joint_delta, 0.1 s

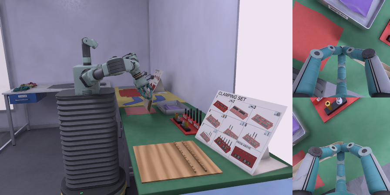R joints 120 61 -112 134 -134 100 15, 449 -305 185, 44 -13 -89, -82 -48 -33, 0, tips 0 -8 144, 6 2 144, -9 4 145. L joints 108 -3 -95 104 120 -114 -66, 455 -80 184, 44 11 -89, 79 -52 33, 2, tips 0 10 144, 7 -3 143, -8 -4 144. Torso joints 301. Base. Camera 175 -1733 486, 17 96 -20, 98 -18 -3

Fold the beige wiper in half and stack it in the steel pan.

R497448503486488487544500t500508496i488495492m515493491 L501542498528476493496498t500492496i489505493m512506493 B500500500
